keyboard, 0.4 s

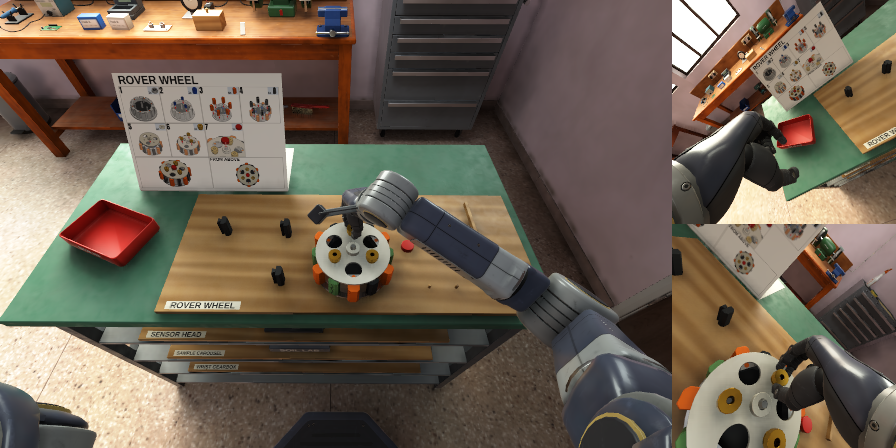R 38 541 409, 0 100 0, -21 1 98, 18, tips 16 30 124, 24 65 125, 6 62 125, -10 40 63, -21 39 57. L -498 334 250, 0 100 0, 0 0 -100, 25, tips 15 -19 125, 15 -75 126, 6 -44 75, -10 -40 66, -21 -39 59. Base. Head 0 52. Camera 637, 0 79 61, 100 0 0

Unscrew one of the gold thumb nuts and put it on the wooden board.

R> d1 q43 x15 index 0 0 -1 middle 0 -1 -1 ring 0 0 -3 little 0 0 -2
